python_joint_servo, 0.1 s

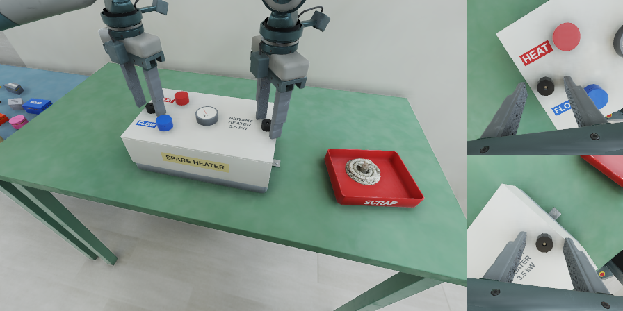R joints 137 26 -131 113 -54 63 140, 525 -144 952, 0 0 -100, -98 -22 0, 60. L joints 105 28 -91 91 103 -96 -158, 630 125 952, 0 0 -100, -67 -74 0, 60. Torso joints 554. Camera 135 -11 1279, 68 -9 -73, -14 -99 0
right.servo_j([2.397, 0.458, -2.289, 1.978, -0.949, 1.107, 2.449])
right.gripper.move(0.060)
left.servo_j([1.831, 0.486, -1.582, 1.592, 1.804, -1.676, -2.761])
left.gripper.move(0.060)
torso.move(0.554)

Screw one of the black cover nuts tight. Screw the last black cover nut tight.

right.servo_j([2.403, 0.459, -2.283, 1.972, -0.941, 1.118, 2.443])
left.servo_j([1.837, 0.483, -1.578, 1.586, 1.810, -1.683, -2.764])
